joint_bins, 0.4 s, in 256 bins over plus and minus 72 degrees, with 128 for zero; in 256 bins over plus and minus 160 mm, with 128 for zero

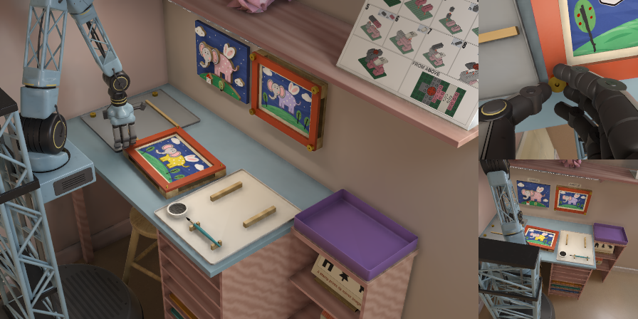R joints -40 23 -22 143 31 18 98, 425 138 71, 0 1 -100, -29 -96 -1, 16, tips 0 -21 176, 30 2 177, 0 18 178, -30 6 177. Torso joints 473. Base. Camera -568 -1775 1482, 52 63 -58, 77 -64 0

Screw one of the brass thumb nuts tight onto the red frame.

117 130 116 128 140 132 161 1 128 128 128 128 128 128 128 127 128 128 128 128 128 128 128 128
